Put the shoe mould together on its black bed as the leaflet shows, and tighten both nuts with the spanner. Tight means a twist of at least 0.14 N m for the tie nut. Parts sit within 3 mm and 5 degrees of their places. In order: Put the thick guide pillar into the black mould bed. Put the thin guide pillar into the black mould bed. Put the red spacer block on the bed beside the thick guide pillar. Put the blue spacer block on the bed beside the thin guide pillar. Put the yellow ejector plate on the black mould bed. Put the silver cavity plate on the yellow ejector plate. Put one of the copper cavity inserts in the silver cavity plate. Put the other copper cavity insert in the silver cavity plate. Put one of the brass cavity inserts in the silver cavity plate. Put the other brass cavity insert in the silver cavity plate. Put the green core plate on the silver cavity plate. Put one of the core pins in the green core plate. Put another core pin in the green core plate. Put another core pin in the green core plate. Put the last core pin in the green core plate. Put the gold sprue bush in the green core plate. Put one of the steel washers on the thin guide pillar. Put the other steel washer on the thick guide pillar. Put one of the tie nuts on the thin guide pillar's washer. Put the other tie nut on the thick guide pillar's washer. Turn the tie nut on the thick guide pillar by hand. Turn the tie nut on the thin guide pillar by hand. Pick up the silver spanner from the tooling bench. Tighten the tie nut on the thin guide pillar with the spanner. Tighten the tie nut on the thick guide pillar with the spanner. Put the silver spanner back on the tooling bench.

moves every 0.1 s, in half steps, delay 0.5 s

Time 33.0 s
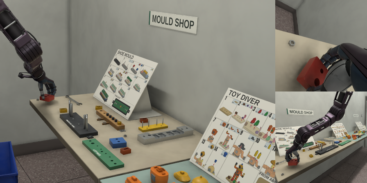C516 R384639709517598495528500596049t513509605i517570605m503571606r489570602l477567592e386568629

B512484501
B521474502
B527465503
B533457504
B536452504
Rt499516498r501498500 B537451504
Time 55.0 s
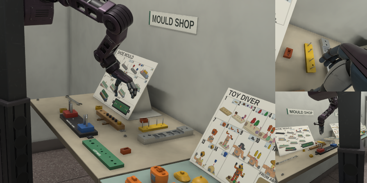C516 R487615647500600499600500491062t513502605i517576605m503576605r490577602l476578591e483530602

hold
hold
hold
R501498501500502500500t500501500m500499500r500499500l500499500
R510486493500510500500t500503500i500499500r500497500l501497501
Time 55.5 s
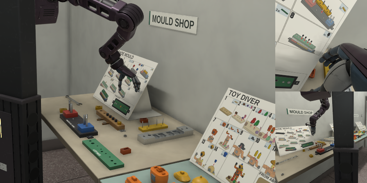C516 R489615663500600499600500501062t513502605i517576605m503576605r490577602l476578591e488530614

R522474479500522500500t500508500i500496500m500498500e511464500
R539468466500540500500t500502500i500499500m500499500e516450502
R554470452500556500500t500507500i500496500m500497500l500499500
R565472444500566500500t500502500i500499500m500499500
R570474440500570500500t500508500i500496500m500498500
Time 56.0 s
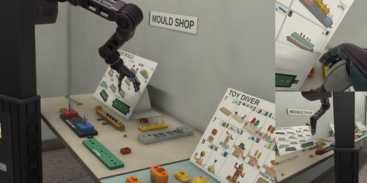C516 R489614662500600499600500499062t513502605i517576605m503576605r490576602l477577591e488528614

R571486439500572500500t499497500i501500500
R570508440500570500500i500501500
R562546447500560500500i500501500
R549578459500548500500
R532600473499532499500
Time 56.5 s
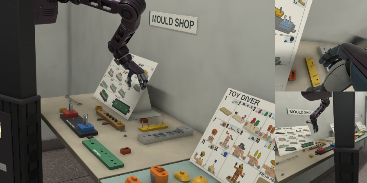C516 R502607651500600500590500456051t513509605i517573605m503574605r490574602l477574592e490516612

R516606485499518499500
R504598493499508499500
R500578497e489562535
R497544500
R497514503500500500500
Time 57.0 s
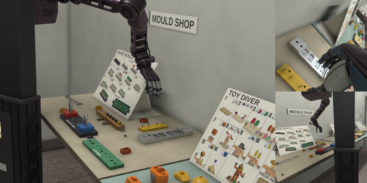C516 R519620636500600500553501415054t512506605i518573605m503573605r490574602l477575591e490525616

hold
hold
hold
R497502497
R496508493499498499500
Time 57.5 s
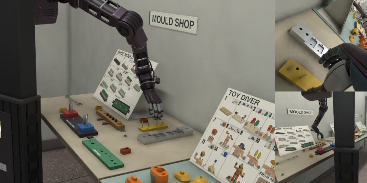C516 R520636635500600500549500413054t512506605i518572605m503573605r490574602l477575591e488538623

R496522496
R497534500
R499540501
R499540501
R497532500
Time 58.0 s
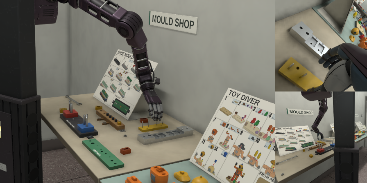C516 R519637635500600500550500413054t512506605i518572605m503573605r490574602l477575591e488538623

R497522500
R499510501
hold
hold
hold
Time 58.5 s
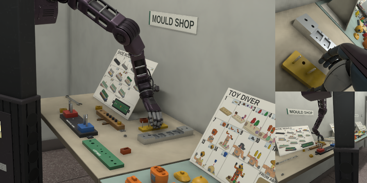C516 R519647634500600500550500413054t512506605i518572605m503573605r490574602l477575591e484546627

Rt500504500i500496500m500495500r500495500l500494500
hold
Rt500504500i500496500m500495500r500495500l500495500
Rt500504500i500495500m500495500r500495500l500495500
Rt500504500i500495500m500495500r500495500l500494500
Rt500504500i500495500m500495500r500495500
Rt500504500i500494500m500495500r500495500l500495500
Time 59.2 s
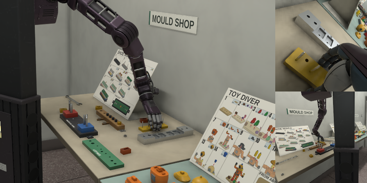C516 R519648635500600500550500413048t512509605i518570605m503569605r490570602l477570592e484548628

Rt500501500i500494500m500501500r500495500l500495500
Rt500503499i500498499m500499499r500494500l500497500
Rt501510498i500497499m500498499r500499500
Rt501517497i500495499m500496499r500498499
Rt501517497i500494499
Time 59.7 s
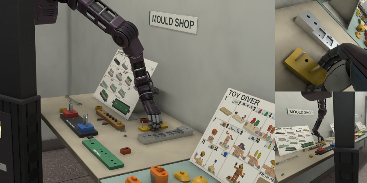C516 R519648634500600500550500413038t512513605i518564606m503564606r490564602l477563592e484548628

R496488498t500516497i500492498m500495499l500499500
R493472498i500491498
R478456488
R450450473
R424452457
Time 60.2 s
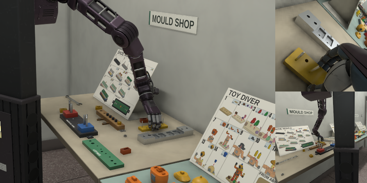C516 R519648635500600500550500413036t513514604i518563605m503562605r490562602l477559592e484548628

R404462448
R400474452500496503500
R409482467500488503500e482488454
R417486479499480501500e469504447
R424486492500468500500e467510454
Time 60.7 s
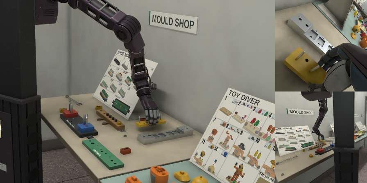C516 R512640631501600500550499413035t513514604i518562605m503562605r490562602l477559592e487537619

R427486519500448500500e477512472
R434486543500432500500
R447488558500424500500
R460490565500422500500t499516497
R471490571500424500500
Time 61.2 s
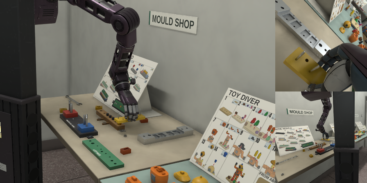C516 R489634621500600499559500419035t513514604i518562605m503562605r490562602l477559592e482534607

R476492574500426500500
R479492577500424500500
R482492577500424500500
R485492580501424501500
R486494579501422501500
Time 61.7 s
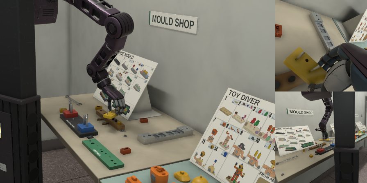C516 R475631636500600499597500476035t513514604i518562605m503562605r490562602l477559592e479538605

R488494577500424500500
R487492570500430500500
R488492563501440501500
R492494546501456501500
R496498523500478500500
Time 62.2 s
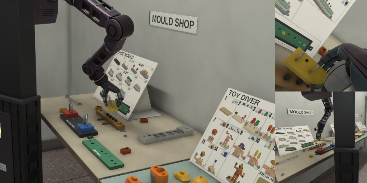C516 R471629656500600500590500544035t513514604i518562605m503562605r490562602l477559592e480538608

hold
R499498501
hold
hold
B497498503
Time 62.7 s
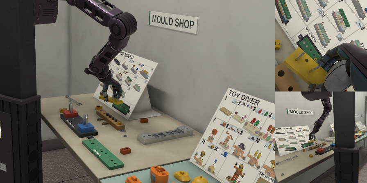C516 R468628669500600500562500579035t513514604i518562605m503562605r490562602l477559592e482537611

B491495508
B484491514
B478487521
B472482527
B466478532
B461475537
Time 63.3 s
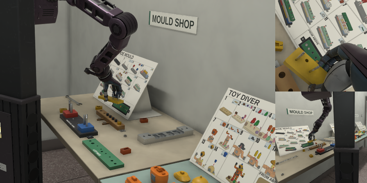C516 R468628669500600500561500579035t513514604i518562605m503562605r490562602l477559592e483537610

B456472542
Rt498515497i499492499m501495499 B452469546
B448466550
B446465552
B444463554
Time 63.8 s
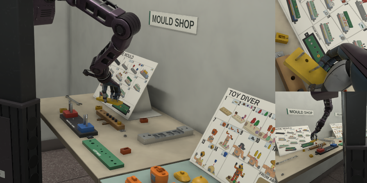C516 R467628661500600500553500585035t513514604i518562605m503562605r490562602l477559592e488537603

B442461557
B442461558
Rt501515497 B441461557
B441461557
B443463555
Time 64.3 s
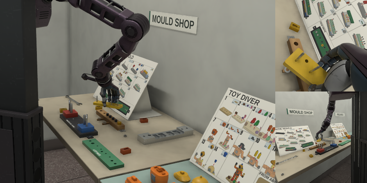C516 R467628644500600500536500593035t511514604i517562605m504562605r490562602l477559592e498537591

B445464554
B448465551
B451467548
B455471543
B459474539
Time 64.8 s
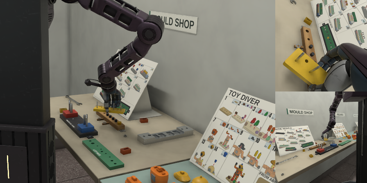C516 R470628625500600500515500599035t512514604i517562605m504562605r490562602l477559592e512537580

B464478534
B470482528
B476485522
B482489517
B489493511
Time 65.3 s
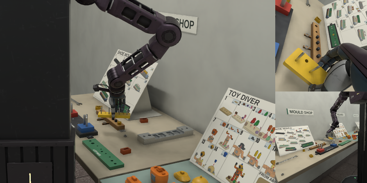C516 R477628610500600500497500600035t512514604i517562605m504562605r490562602l477559592e525537574

B495497505
hold
hold
hold
hold
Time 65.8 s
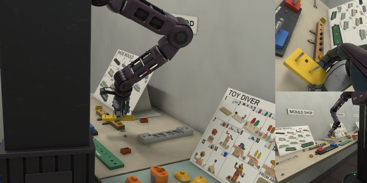C516 R481628603500600500488500599035t512514604i517562605m504562605r490562602l477559592e532537572

hold
R489480505500488500500m500494498
R477460513500472500500
R462448524500454500500
R450446531500440500500
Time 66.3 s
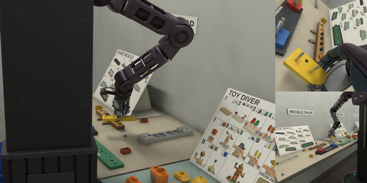C516 R480628603500600500487500599035t512514604i517562605m504562605r490562602l477559592e532537572

R442444535500430500500
R441444536500428500500
R451452532500440500500
R460462527500452500500
R467468520500460500500
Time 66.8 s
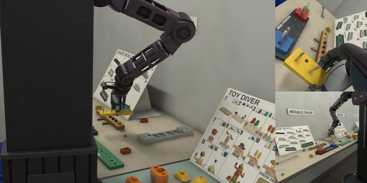C516 R475620607500600500464500593035t512514604i517562605m503562605r490562602l477559592e534530575

R468470519501462501500
R468470519500460500500
R468472519500460500500
R468474519500462500500
R468474519500462500500
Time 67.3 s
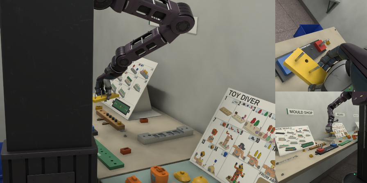C516 R463608615501600500421500562035t512514604i517562605m503562605r490562602l477559592e532525583

R468480519500462500500e478492540
R467486517500462500500
R467490517500460500500
R465494519500458500500
R457512527500446500500
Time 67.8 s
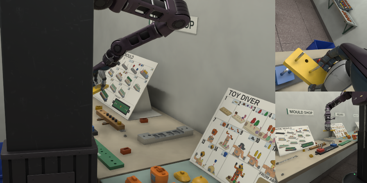C516 R455601620500600500405500531035t512514604i517562605m503562605r490562602l477559592e529523591

R447538531500436500500
R448572530500440500500
R458602523500452500500
R474616513500468500500
R486620505503482500500
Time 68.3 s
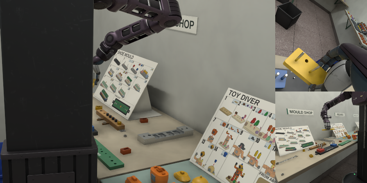C516 R446600626500600500401500489035t512514604i517562605m503562605r490562602l477559592e520525603

R496604501504492499500e442560494
R499584499e452546493
R500548500
R501518499
hold
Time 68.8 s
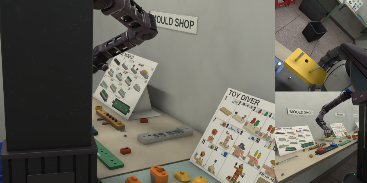C516 R437625632499600499412499453035t512514604i517562605m503562605r490562602l477559592e498544611

hold
hold
R491508503499496501500
R487516507497492503500
R487520504
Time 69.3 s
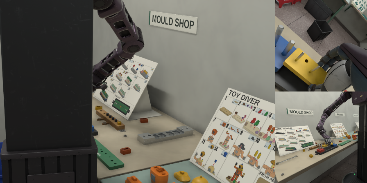C516 R437637632500600500412500452035t512514604i517562605m503562605r490562602l477559592e491550610

R494516500
R500512497
R501506499t501516497m499494498
R500504500
hold
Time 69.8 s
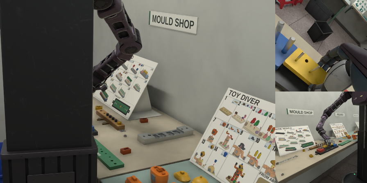C516 R435639633499600499414498449035t512514604i517562605m503562605r490562602l477559592e486553610

R496500498
R494500497
R497502497
R499502496
R500504497
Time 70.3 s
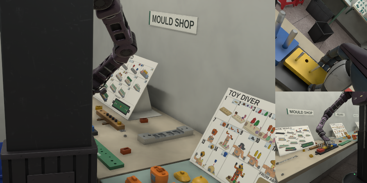C516 R435642633499600499414498449035t513514604i517562605m502561605r490561602l477559592e484555609

R500506500
R500506500
R499504499
hold
Rt500516498i501492499m501495499
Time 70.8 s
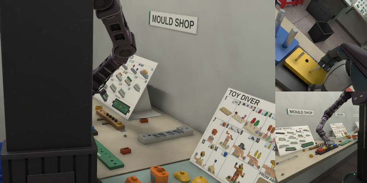C516 R435643633499600499414498449035t513514604i517562605m502561605r490561602l477559592e484555609

hold
hold
hold
R500500500t500508499i500496499m500497499r500499500
Rt500500499i499500500m499500500r500499500
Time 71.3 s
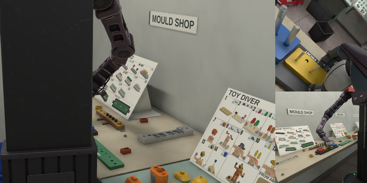C516 R435644633499600499414498449035t513514604i517562605m502562605r490561602l477559592e482556609

Rt500498500i500502500m500502500r500502500l500502500
Rt500496500i500504500m500504500r500504500l500505500
Rt500495500i500507500m500507500r500507500l500512500
Rt500497500m500505500r500506500
Rt500499500i500503500m501503500l500507500
hold
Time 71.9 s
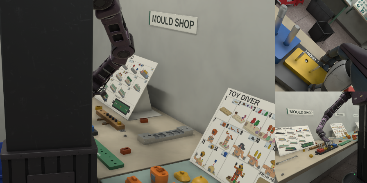C516 R435644633499600499414498449038t512513605i518563606m502563605r490562602l477559592e482556609

R499488499t500501500
R499468499
R504444502500506500500
R515422505500516500500e569446512
R533426515500534500500
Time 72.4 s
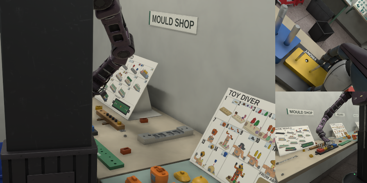C516 R435644633499600499414498449048t512509605i518570606m503569605r490569602l477571592e482556609

R553454524500554500500
R559486527500560500500
R553508524501554499500
R535516517501538499500
R515510508
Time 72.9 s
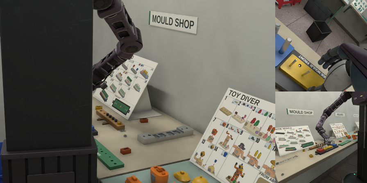C516 R438631634499600499410499456047t512509605i518569606m504569605r490569602l477571592e496546610

hold
hold
hold
hold
hold
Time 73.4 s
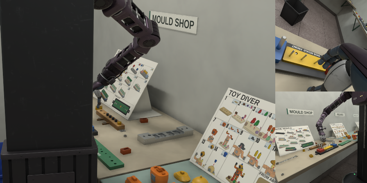C516 R450630640499600500400499498047t512509605i518569606m504569605r490569602l477571592e506544605

R497500497
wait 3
B501500498
B503501492
B505503482
B508504473
B510505464
B513506456
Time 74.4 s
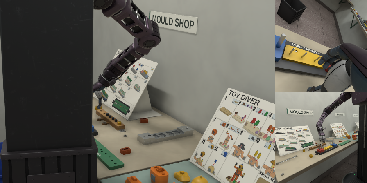C516 R450630640499600500400499498047t512509605i518569606m504569605r490569602l477571592e506544605

B515507448
B517507441
B519508435
B521509430
B522509426
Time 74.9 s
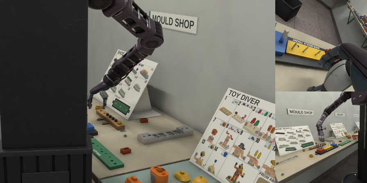C516 R458630641500600500400500507047t512509605i518569606m504569605r490569602l477571592e511544600

B523509424
B524510420
B524510419
B524510419
B523509421
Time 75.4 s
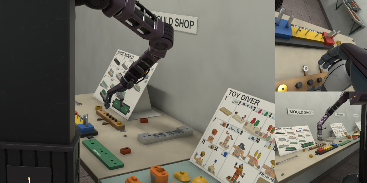C516 R479630640500600500405499531047t512509605i518569606m504569605r490569602l477571592e521544586

B523509422
B521509427
B520509431
B519508436
B517507443
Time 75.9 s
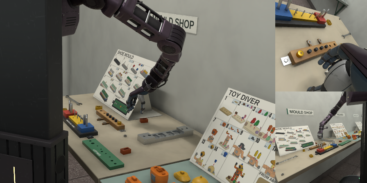C516 R503630631500600500419499558047t512509605i518569606m504569605r490569602l477571592e527544567

B515507449
B513506457
B510505464
B508503473
B505502483
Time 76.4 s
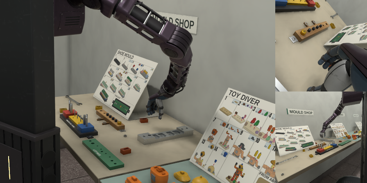C516 R521630618500600501437499577047t512509605i518569606m504569605r490569602l477571592e528544551

B502501493
hold
hold
R497504503t500490500i500510500m500510500r500510500l500509498
R497512506t500489500i500511500m500512500r500512500l500510497
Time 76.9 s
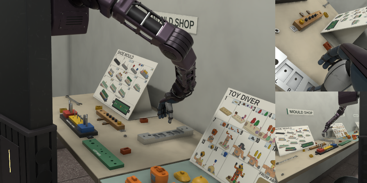C516 R530630610500600501448499585047t512509605i518569606m504569605r490569602l477571592e527544543

R496520507
R496522507m500504500
R498522504
R499522501
R497514500
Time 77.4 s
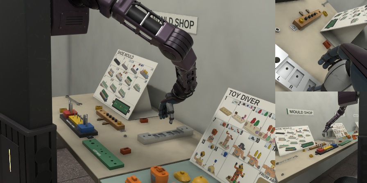C516 R530631609500600501449500586057t512505605i518575606m504574605r490574603l476577591e527545544

R497504500499500499500
hold
hold
hold
hold
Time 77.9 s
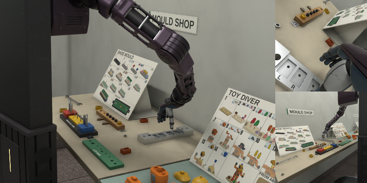C516 R529637610500600500449499586070t512498605i518580606m503581605r490581602l477578590e524549547

R499498501
R501498501
hold
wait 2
R499518499
R502536496
